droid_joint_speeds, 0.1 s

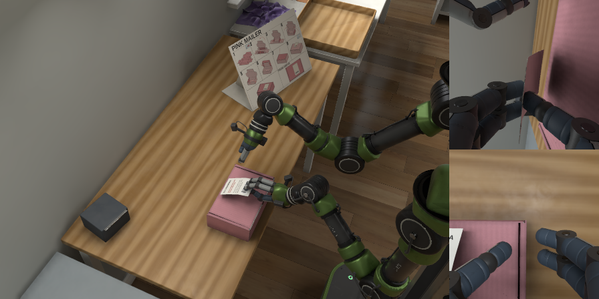R joints -10 32 95 38 -104 105, 662 -58 922, 30 0 -95, 11 -99 3, 24, tips 0 -21 146, 12 20 147, -12 20 146. L joints -29 -2 122 -19 -83 25, 587 60 914, 99 1 -16, -16 0 -99, 0, tips 0 5 145, 12 -6 146, -12 -6 146. Torso joints 516. Base. Camera 278 949 2156, 27 -61 -75, -91 -41 0

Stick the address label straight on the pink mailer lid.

[-0.34, 0.23, -0.50, -0.05, 0.20, 0.28, 0.81, 0.000, 0.000, 0.000, 0.000, 0.000, 0.000, 0.000, 0.000, 0.000, 0.06, 0.25, -0.06, 0.26, -0.79, -0.13, 1.00, 0.000, 0.000, 0.000, 0.000, 0.000, 0.000, 0.000, 0.000, 0.000, 0.000, 0.000, 0.000, 0.00]
